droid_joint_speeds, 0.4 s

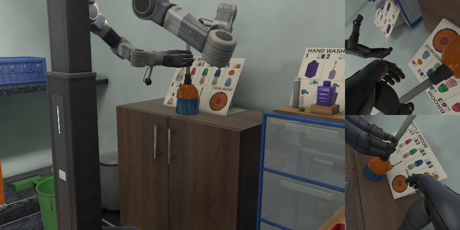R joints 76 62 -74 112 79 -78 -17, 430 -240 245, 0 0 -100, 70 71 0, 96, tips 15 -22 118, 21 115 118, 4 116 120, -12 116 116, -28 110 98. L joints 11 57 -117 111 -38 -91 8, 438 -43 254, 96 29 -1, -29 96 5, 55, tips 15 -11 124, 21 -82 125, 4 -82 125, -13 -82 122, -28 -84 109. Torso joints 649. Base. Camera -756 -1115 344, 71 68 -21, 69 -72 0

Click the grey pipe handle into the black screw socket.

[-0.01, 0.00, -0.01, 0.00, -0.01, 0.01, 0.00, 0.00, 0.000, 0.000, 0.000, 0.000, 0.000, 0.000, 0.000, 0.000, 0.000, 0.000, 0.000, 0.000, 0.000, 0.000, 0.000, -0.31, -0.21, 0.02, 0.05, -0.14, -0.37, -0.14, 0.42, 0.000, 0.000, 0.000, 0.000, 0.000, 0.000, 0.000, 0.000, 0.000, 0.000, 0.000, 0.000, 0.000, 0.000, 0.000, 0.002, 0.000, 0.000, 0.000]
